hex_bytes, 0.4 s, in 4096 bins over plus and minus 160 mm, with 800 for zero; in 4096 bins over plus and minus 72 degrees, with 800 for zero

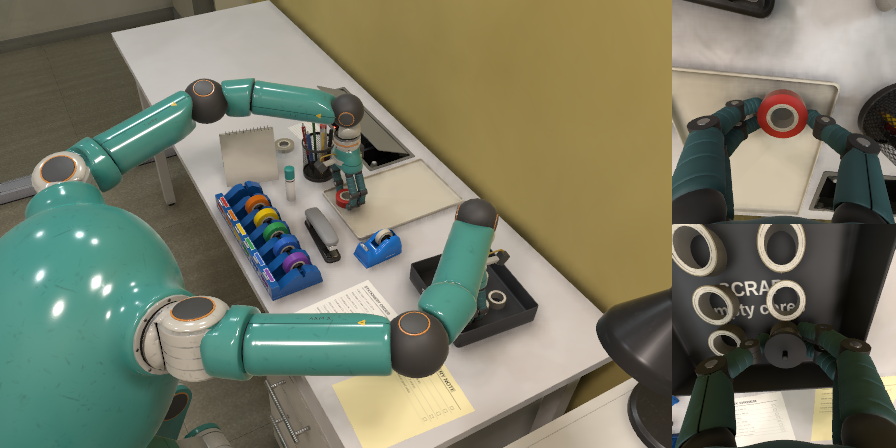R 245 962 801, 2 100 -2, 38 -2 -92, 27, tips 0 -22 144, 12 22 147, -12 22 146. L 24 962 1148, 0 100 -1, -50 1 87, 45, tips 0 31 145, 12 -31 147, -12 -31 147. Base. Camera 985, 0 68 74, 100 0 0

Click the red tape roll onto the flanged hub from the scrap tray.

800800800800800800B2780076D81A800892813800890813800800800800800800C1F80087C8438007A28288007A2829800800800
